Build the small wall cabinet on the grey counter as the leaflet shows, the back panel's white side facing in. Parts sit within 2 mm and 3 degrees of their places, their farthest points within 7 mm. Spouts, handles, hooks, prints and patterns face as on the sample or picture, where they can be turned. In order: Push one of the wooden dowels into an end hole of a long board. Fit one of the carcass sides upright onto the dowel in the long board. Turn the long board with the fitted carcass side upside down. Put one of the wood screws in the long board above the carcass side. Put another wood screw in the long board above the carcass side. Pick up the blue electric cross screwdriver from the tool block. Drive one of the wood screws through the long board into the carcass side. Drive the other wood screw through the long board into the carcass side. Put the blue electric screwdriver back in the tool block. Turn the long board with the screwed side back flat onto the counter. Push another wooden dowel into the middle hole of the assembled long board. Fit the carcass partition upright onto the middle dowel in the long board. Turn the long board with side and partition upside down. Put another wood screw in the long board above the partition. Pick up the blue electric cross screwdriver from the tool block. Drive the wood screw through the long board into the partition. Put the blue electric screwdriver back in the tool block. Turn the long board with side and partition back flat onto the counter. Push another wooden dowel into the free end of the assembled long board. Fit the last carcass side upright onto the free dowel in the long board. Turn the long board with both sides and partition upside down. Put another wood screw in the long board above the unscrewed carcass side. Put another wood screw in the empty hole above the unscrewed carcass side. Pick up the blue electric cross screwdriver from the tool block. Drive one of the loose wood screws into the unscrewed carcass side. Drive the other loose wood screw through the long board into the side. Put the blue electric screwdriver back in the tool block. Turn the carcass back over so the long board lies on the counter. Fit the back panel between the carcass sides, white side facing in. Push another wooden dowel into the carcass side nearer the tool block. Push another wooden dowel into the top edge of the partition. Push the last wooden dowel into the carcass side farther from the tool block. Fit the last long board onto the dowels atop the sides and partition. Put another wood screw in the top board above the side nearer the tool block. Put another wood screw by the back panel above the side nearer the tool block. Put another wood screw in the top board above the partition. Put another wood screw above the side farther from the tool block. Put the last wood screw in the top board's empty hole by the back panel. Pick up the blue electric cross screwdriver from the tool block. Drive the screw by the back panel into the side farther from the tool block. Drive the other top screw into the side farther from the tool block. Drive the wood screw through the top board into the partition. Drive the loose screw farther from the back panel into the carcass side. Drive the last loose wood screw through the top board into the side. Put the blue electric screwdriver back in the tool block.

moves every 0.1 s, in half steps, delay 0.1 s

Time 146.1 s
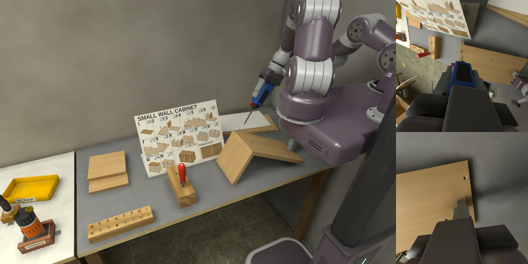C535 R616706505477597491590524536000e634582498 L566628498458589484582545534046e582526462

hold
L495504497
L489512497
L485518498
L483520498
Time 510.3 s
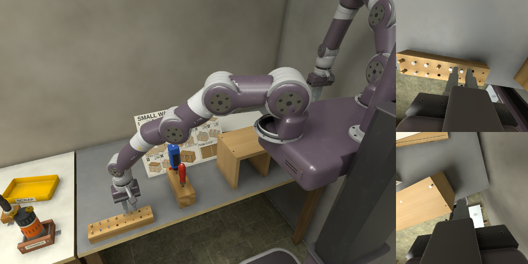C535 R632635506500600500599500517000e635514479 L431700404500600500592500538020e483597397

Re500502500 L502512500e502518501
Re500500502 L501504498e498508500
hold
L502498500500498500500
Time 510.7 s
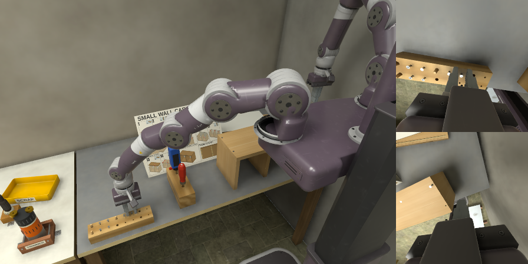C535 R632635506500600500599500517000e635514479 L431704405500600500592500538020e484601397

L502498500
hold
L504498499500500500480
hold
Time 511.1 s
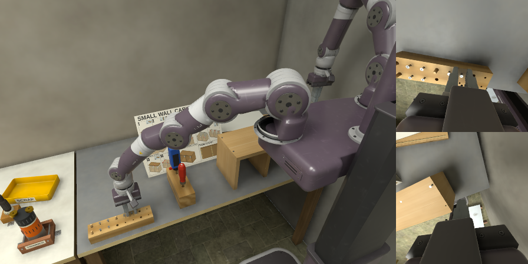C535 R632635506500600500599500517000e635514479 L431704404500600500592500539020e484601397

hold
hold
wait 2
L502492500
L502486500
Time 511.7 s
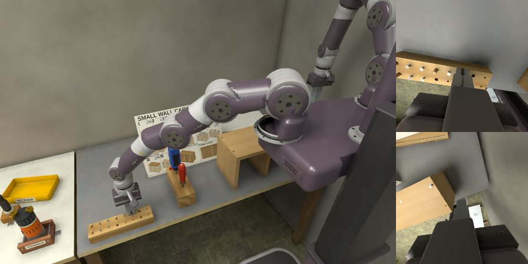C535 R632635506500600500599500517000e635514479 L431704405500600500592500539006e484601397

L502478500
L504474499
L502466500
L504462499
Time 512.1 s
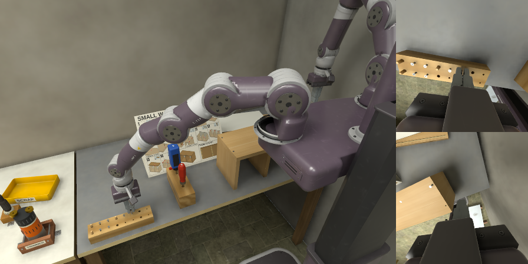C535 R632635506500600500599500517000e635514479 L431699405500600500592500539006e482596397

L504454499
L509446502
L523434511
L538424521
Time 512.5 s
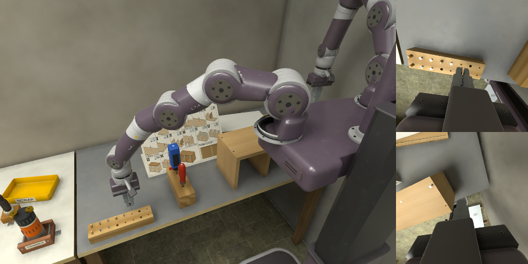C535 R632635506500600500599500517000e635514479 L432689405499600500592500539006e481584398

L554416534
L568412543500502498500
L576408547
L578410546
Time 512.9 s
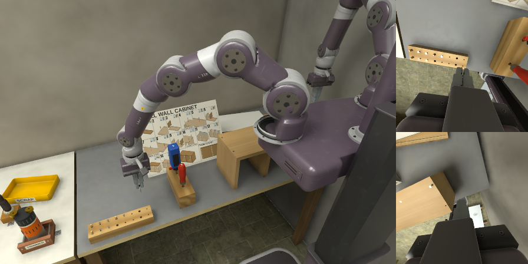C535 R632635506500600500599500517000e635514479 L444671413499600500592501539006e485561402

L578410546
L578410548
L581416550
L583424551
